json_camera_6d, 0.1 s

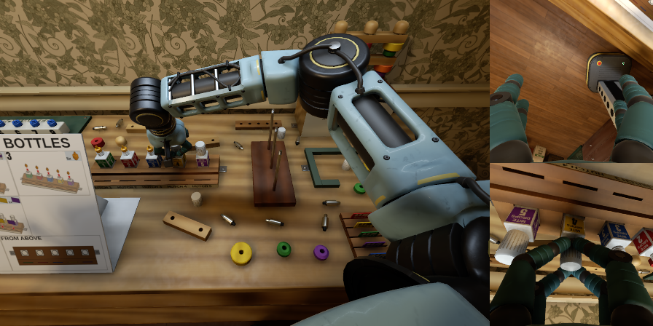R -191 -44 609, -10 29 95, -97 17 -15, 2, tips 20 -8 130, 19 9 131, -19 5 129, -19 -4 130. L -488 219 173, 0 68 74, 86 -37 34, 112, tips 19 66 131, 19 -66 131, -19 -66 131, -19 66 131. Base. Head -30 48. Camera 518, 0 -68 -74
{"right": {"position": [-0.191, -0.044, 0.609], "rotation": [0.203, 0.943, -0.262, -0.974, 0.168, -0.150], "gripper": 0.002, "thumb": [0.020, -0.008, 0.130], "index": [0.019, 0.009, 0.131], "middle": [-0.019, 0.005, 0.129], "ring": [-0.019, -0.004, 0.130]}, "left": {"position": [-0.488, 0.219, 0.173], "rotation": [-0.506, -0.636, 0.582, 0.862, -0.373, 0.342], "gripper": 0.112, "thumb": [0.019, 0.066, 0.131], "index": [0.019, -0.066, 0.131], "middle": [-0.019, -0.066, 0.131], "ring": [-0.019, 0.066, 0.131]}, "base": [0.000, 0.000, 0.000], "head": [-0.531, 0.830]}

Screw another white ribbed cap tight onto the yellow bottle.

{"right": {"position": [-0.192, -0.047, 0.611], "rotation": [-0.231, 0.946, -0.229, -0.965, -0.192, 0.181], "gripper": 0.000, "thumb": [0.019, 0.003, 0.124], "index": [0.019, -0.012, 0.120], "middle": [-0.019, -0.010, 0.120], "ring": [-0.019, 0.014, 0.118]}, "left": {"position": [-0.488, 0.219, 0.174], "rotation": [-0.506, -0.635, 0.584, 0.862, -0.374, 0.342], "gripper": 0.112, "thumb": [0.019, 0.066, 0.131], "index": [0.019, -0.066, 0.131], "middle": [-0.019, -0.066, 0.131], "ring": [-0.019, 0.066, 0.131]}, "base": [0.000, 0.000, 0.000], "head": [-0.530, 0.830]}
